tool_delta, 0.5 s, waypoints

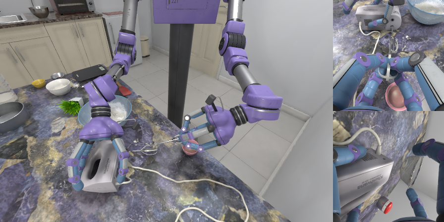R -187 455 203, 11 62 -78, -50 -64 -58, 121, tips 0 -69 178, 72 0 179, 0 72 179, -111 4 176. L 59 418 323, -86 52 -4, -40 -60 69, 0, tips 0 6 172, 5 2 171, 3 -10 172, -11 0 172. Camera 544, 1 67 74, 100 -1 0

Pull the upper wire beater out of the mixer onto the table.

R490502491512517484485t500521496i500500500m500500500r531486507 L458428452512508492500t502485489i475498479m492527478r527502480
